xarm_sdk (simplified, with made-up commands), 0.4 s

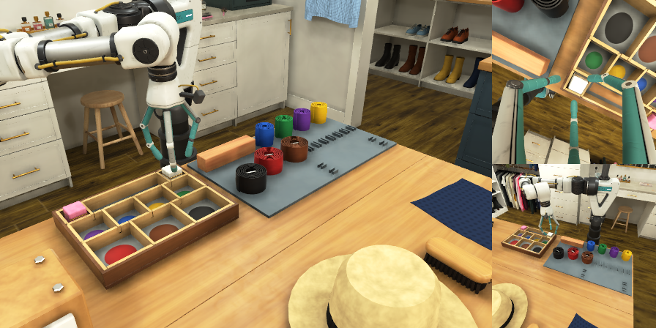R 333 -372 76, -3 6 -100, -32 -95 -5, 64, tips 0 -38 199, 34 19 199, -34 19 199. Base. Camera 937 -999 543, -47 73 -49, 84 54 -1
arm.set_servo_cartesian([332.9, -372.3, 75.9, -177.4, 2.7, -18.6])
arm.set_gripper_position(312)
arm.move_thumb(0.0, -38.1, 198.9)
arm.move_index(33.5, 19.3, 199.1)
arm.move_middle(-33.5, 19.4, 199.2)
base.move(0.0, 0.0, 0.0)

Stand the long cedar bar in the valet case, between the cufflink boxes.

arm.set_servo_cartesian([339.9, -337.2, 86.5, -178.1, 2.6, -37.7])
arm.set_gripper_position(321)
arm.move_thumb(0.0, -38.8, 198.9)
arm.move_index(34.5, 19.8, 199.1)
arm.move_middle(-34.5, 20.1, 199.1)
base.move(0.1, 0.1, 0.0)
